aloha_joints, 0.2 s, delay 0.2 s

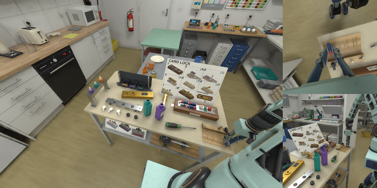R joints 39 33 1 117 -1 31 -37, 366 -265 39, 0 0 -100, 0 100 0, 24. Torso joints 405. Base. Camera -4 159 681, 65 20 -73, 30 -95 0
[0.682, 0.572, 0.017, 2.041, -0.016, 0.536, -0.652, 0.17, 0.405, 0.000, 0.000, 0.000]

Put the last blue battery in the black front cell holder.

[0.683, 0.597, 0.017, 2.041, -0.019, 0.508, -0.655, 0.17, 0.405, 0.000, 0.000, 0.000]
